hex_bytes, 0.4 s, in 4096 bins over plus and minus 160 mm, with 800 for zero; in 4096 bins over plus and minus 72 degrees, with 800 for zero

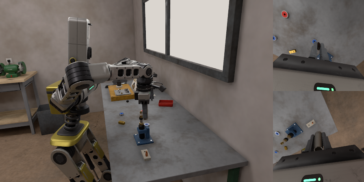R 24 374 810, 0 100 0, -11 0 -99, 24. L 84 444 1239, 15 98 9, 59 -1 -81, 10. Base. Camera 662, -1 30 95, 100 5 0

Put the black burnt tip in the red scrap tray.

800800800800800800FFBBCB5989717F687D803FFF800800800
